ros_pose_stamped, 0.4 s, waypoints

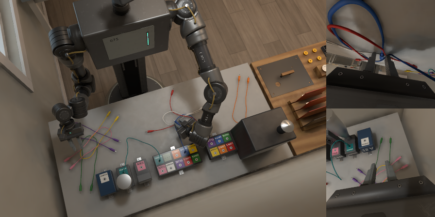R 410 -380 162, 65 0 -76, 0 -100 0, 26. L 410 156 18, -66 -26 -71, 37 -93 0, 26. Base. Camera 779 -93 1489, -31 12 -94, 32 95 2
right_pose: {position: {x: 0.4104, y: -0.3800, z: 0.1622}, orientation: {x: -0.939, y: 0.002, z: -0.345, w: 0.001}}
right_gripper: {position: 0.0260}
left_pose: {position: {x: 0.4104, y: 0.1563, z: 0.0182}, orientation: {x: 0.907, y: 0.172, z: -0.377, w: 0.072}}
left_gripper: {position: 0.0261}
base: {forward: 0.0000, left: 0.0000, turn_left: 0.000}

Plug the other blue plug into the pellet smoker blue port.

right_pose: {position: {x: 0.4104, y: -0.3795, z: 0.1625}, orientation: {x: -0.939, y: 0.002, z: -0.345, w: 0.001}}
left_pose: {position: {x: 0.4094, y: 0.1565, z: 0.0171}, orientation: {x: 0.907, y: 0.172, z: -0.378, w: 0.071}}
left_gripper: {position: 0.0002}
base: {forward: -0.0001, left: 0.0000, turn_left: 0.000}
